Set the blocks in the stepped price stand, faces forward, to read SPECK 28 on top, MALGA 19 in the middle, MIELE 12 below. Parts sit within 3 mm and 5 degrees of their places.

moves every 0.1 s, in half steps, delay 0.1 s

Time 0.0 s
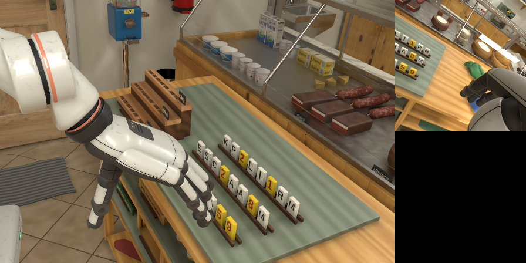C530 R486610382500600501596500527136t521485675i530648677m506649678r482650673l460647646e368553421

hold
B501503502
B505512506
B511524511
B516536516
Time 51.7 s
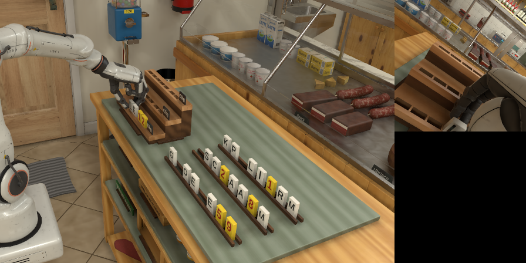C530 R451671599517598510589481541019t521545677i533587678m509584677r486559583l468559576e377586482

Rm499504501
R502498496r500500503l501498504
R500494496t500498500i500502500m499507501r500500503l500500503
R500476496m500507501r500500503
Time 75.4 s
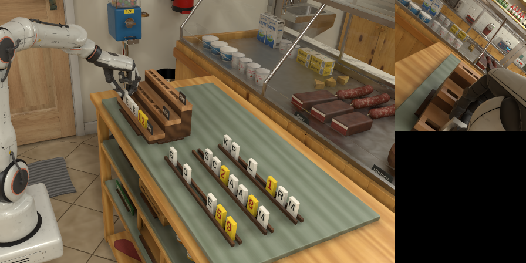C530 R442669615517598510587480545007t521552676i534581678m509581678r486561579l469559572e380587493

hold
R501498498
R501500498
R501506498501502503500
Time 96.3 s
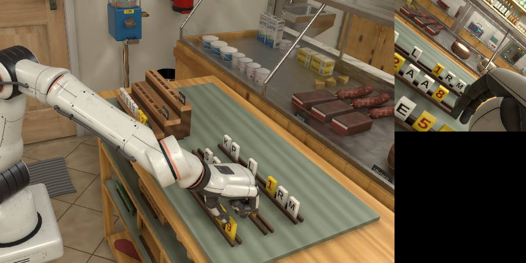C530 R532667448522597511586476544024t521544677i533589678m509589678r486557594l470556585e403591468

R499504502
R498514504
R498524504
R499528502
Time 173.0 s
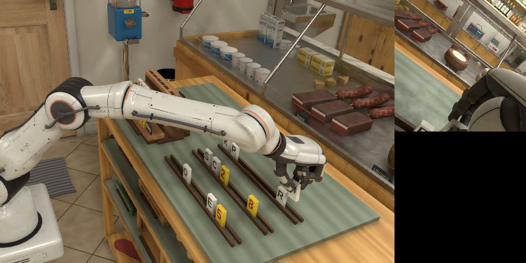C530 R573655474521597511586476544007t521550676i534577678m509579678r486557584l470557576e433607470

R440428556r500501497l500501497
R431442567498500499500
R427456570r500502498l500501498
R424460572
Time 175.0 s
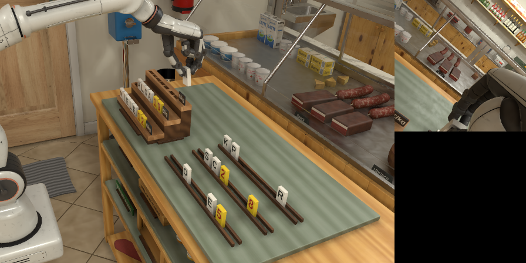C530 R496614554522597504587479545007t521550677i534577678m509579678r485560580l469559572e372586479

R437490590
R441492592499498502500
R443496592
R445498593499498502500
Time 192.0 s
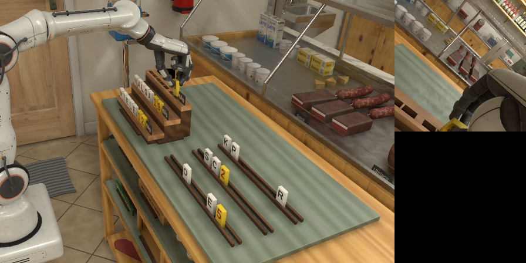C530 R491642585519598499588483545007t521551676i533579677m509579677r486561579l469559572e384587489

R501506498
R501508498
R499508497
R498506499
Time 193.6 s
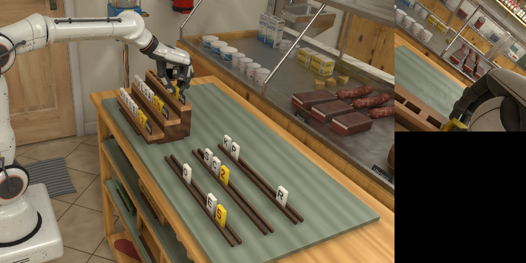C530 R492648584515599508588483544007t521551676i533579677m509579677r486561579l469559572e382587487

Rt500499500i500501500m500501500
R497500496t500499500
Rt500498499i500502499m500502499
Rt500498500i500502500m500502500
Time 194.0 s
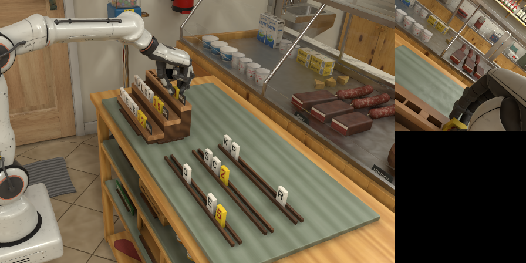C530 R491648584515599508588483543011t521549676i534582677m509582678r486561579l469559572e382586487

Rt500497500i500503500m500503500
hold
Rm500503500r500498503l501498503
Ri500501500r500498505l500498505
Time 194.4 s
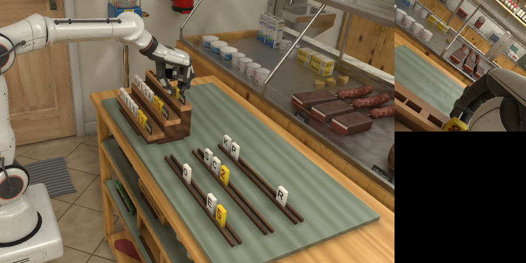C530 R491648584515599508588483544017t521547676i534584677m509584678r486561579l469559572e382586487

R497492496t500497500i500504500m500504500r500496507l501496506
R497476496r500498508l501498507
R502458492501500498500i500503501l501500505
R515450469r500501505l500501504
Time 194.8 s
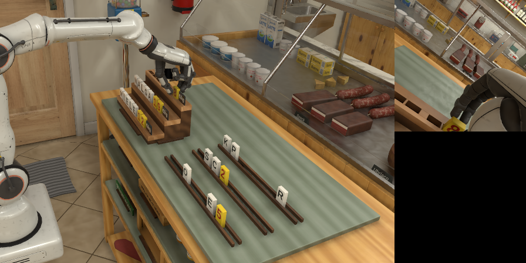C530 R491645584515599508588483544023t521544676i534588677m509589678r486557589l470555581e382586486

R527454442501500498500r500500503l501500503
R539480421501500498500r500500503
R545510410501500498500
R546528407502500496500
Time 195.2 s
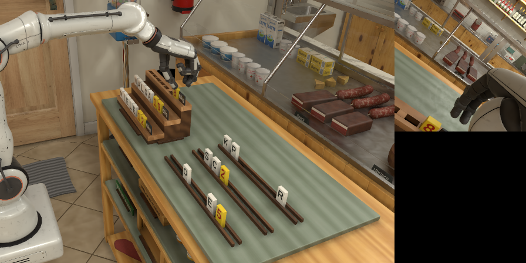C530 R499639569517598508588481544024t521544676i534589678m509589678r486557593l470555584e379586483

R547532405
R545532409501500498500
R545536410501500498500
R545536409500500496500
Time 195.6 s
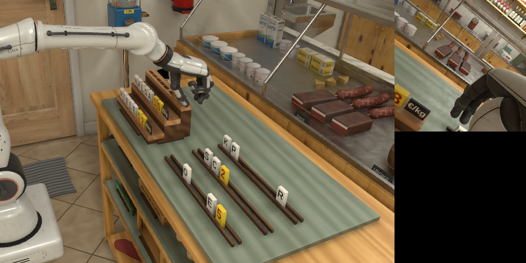C530 R509647549518598510587479544024t521544676i534589678m509589678r486557593l470555584e377586482

R545534410500500496500
R545534409
R545534410501500498500
R545534409500500496500
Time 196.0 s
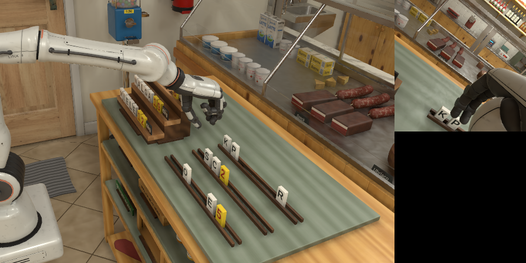C530 R519655529520597511587477544024t521544676i534589678m509589678r486557593l470555584e380586482

R543536410
R544536412
R540534420
R531532435
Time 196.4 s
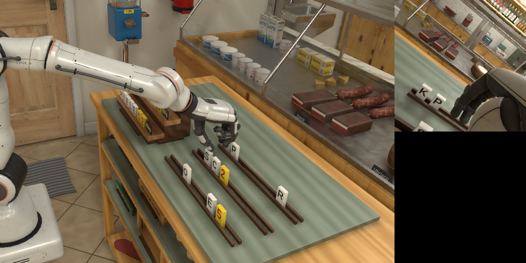C530 R528661512521597511586476544024t521544676i534589678m509589678r486557593l470555584e388587482

R522526453
R511514477
hold
hold
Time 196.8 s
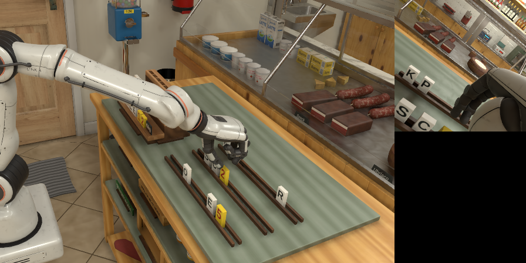C530 R532666504521597511586476544024t521544676i534589678m509589678r486557593l470555584e392587481

R497498501501500498500
hold
hold
hold
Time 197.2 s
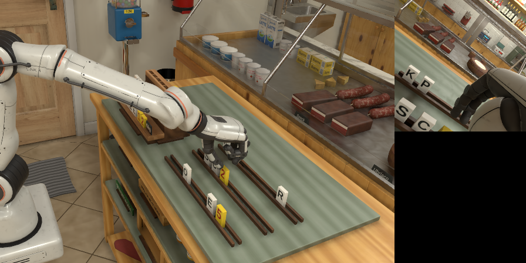C530 R532666504522597511586475544024t521544676i534589678m509589678r486557593l470555584e392587481

hold
R497500501
hold
R497498501
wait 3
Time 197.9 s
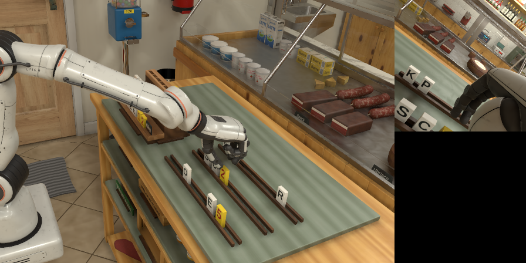C530 R532666505522597511586475544024t521544676i534589678m509589678r486557593l470555584e392587481

R498510499
R498522499
R498530499499500502500
R498528499t500502500i500497500m500498500
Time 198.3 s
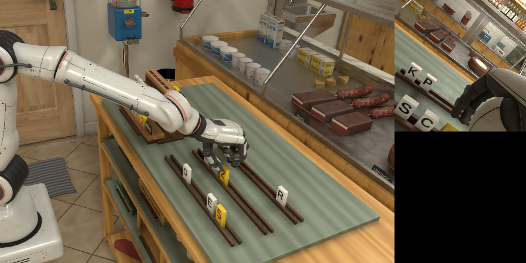C530 R532671504521597511586476544024t521544676i534589678m509589678r486557593l470555584e393588481

R498522499t500504500i500494500m500495500
R498516499t500504500
Rt500504500i500494500m500495500
Rt500504500i500494500m500495500
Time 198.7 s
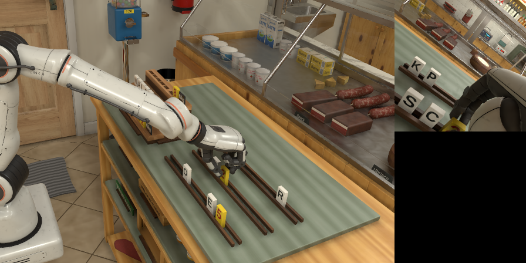C530 R532674504521597511587476544014t521548676i534582678m509584678r486557593l470555584e394588481

Rt500504500i500494500m500495500
Rt500499500i500498499m500495500
Rt501504499i499497499m500499499
Rt501512497i499494498m499497498r500501497l500501497
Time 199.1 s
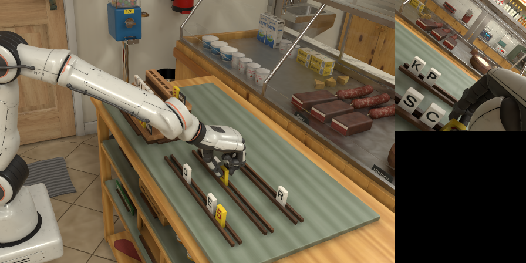C530 R532674504521597511586476544009t521548677i534579678m509580678r486557593l470555584e394588481

Rt502519494i498492497m499495497r500500496l501500496
R500496500t502519493i498491496m499493496r500500496l501501496
R500480500t502519494i498489496m500491496r500500496l501501496
R497458501r500500496
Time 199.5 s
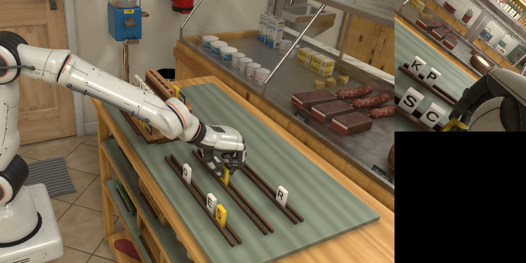C530 R532673504521597511587476544007t521551676i534579678m509579677r486557588l470557579e394588481

R496430503r500501496l500501497
R495410506i498491497m499492497r500501496l500501497
R490398517
R484398528r499501496l500501497
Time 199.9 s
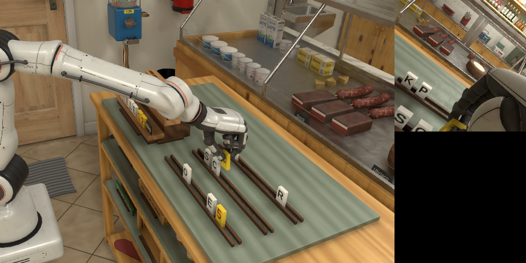C530 R530652507521597511586476544007t521550676i534578678m509579678r486558583l470558575e389587481

R477404544
R469418556497500501500
R462432571496500500500r500502498l500501498
R457444581496500500500
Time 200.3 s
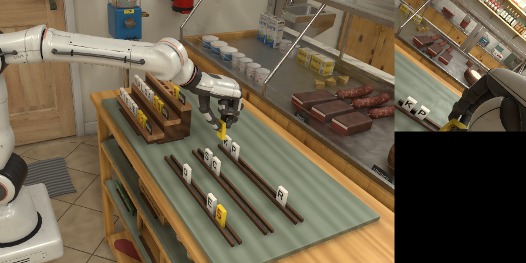C530 R523636521521597509587477544007t521550676i534578678m509579678r486560580l469559573e382586482

R457452586497500501500
R454456589497500501500
R454458589497500501500
R453456590
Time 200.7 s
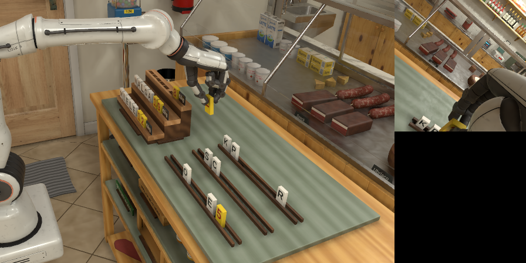C530 R514626540521598506587479544007t521550676i534578678m509579678r486560579l469560572e378586482

R454458587497498501500
R454458587
R454458587499500502500
R454458587497500501500
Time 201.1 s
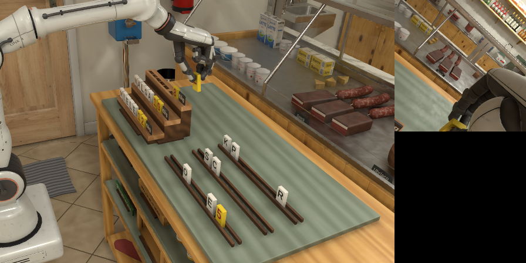C530 R505618557520598504587480545007t521550676i534578678m509579678r486560579l469560572e380586483

R454458589
R454460587497498501500
R454462589
R454474589497500501500
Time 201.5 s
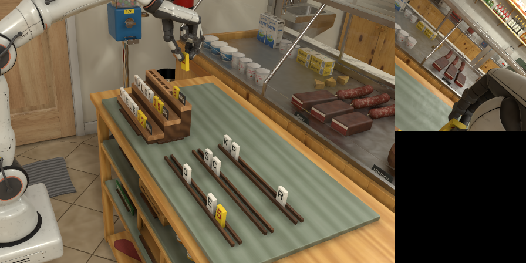C530 R494609579520598501587481545007t521550676i534578678m509579678r486560579l469560572e385587489

R457508581496500503500
R464548571
R474582550
R484598528
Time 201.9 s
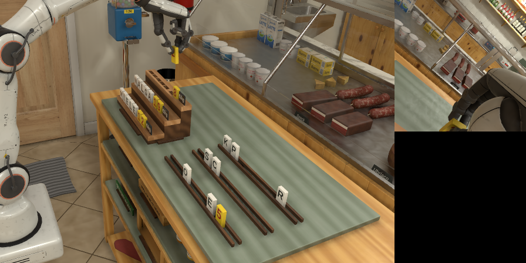C530 R487621593519598499587483545007t521550676i534578678m509579678r486560579l469560572e387588495

R492602512
R496592503500500500500
R496572498
R497552496
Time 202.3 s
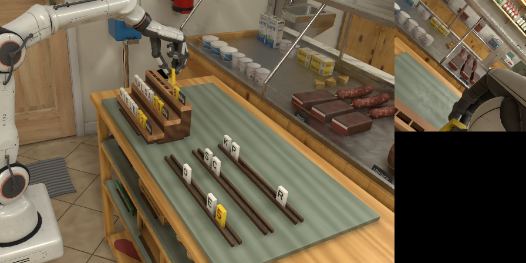C530 R487638594519598498588484545007t521550676i534578678m509579678r486560579l469560572e386587493

R500526496
hold
R499498497
hold
hold
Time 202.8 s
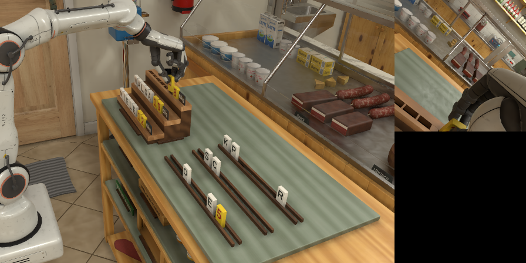C530 R487642594519598499587483546007t521550676i534578678m509579678r486560579l469560572e385587493

hold
R500498496
R503496495
R502496496
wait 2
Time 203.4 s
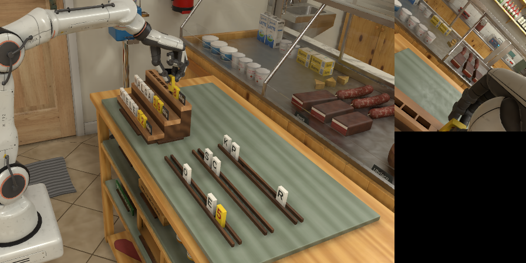C530 R487641594519598499587483546007t521550676i534578678m509579678r486560579l469560572e385587493

R500502496503506499500
R500504496504512497500
R502504496
R501506498
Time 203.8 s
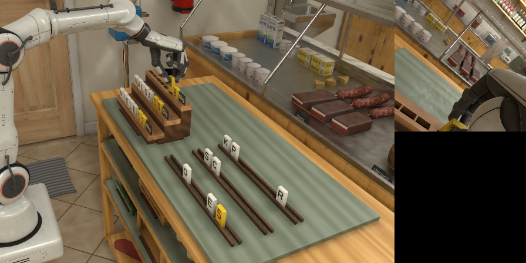C530 R487642594520598499590482541007t521550676i534578678m509579678r486560579l469560572e385587493

R499508497
R498506499
R498502499
R498502499504500502500
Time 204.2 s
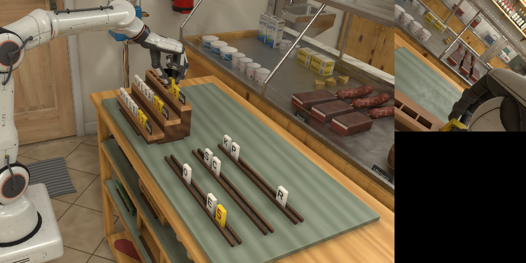C530 R487644594520598499590482541007t521550676i534578678m509579678r486560579l469560572e385587493

R502504492511500505500
R507506486518500509500
R506504487
R501500494505500503500
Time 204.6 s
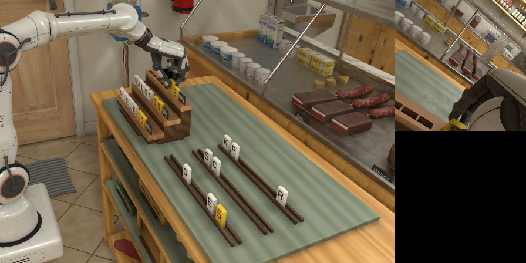C530 R488645593516598508590482539007t521550676i534578678m509579678r486560579l469560572e384587490

hold
hold
R497506496501500498500
R495512496504500497500
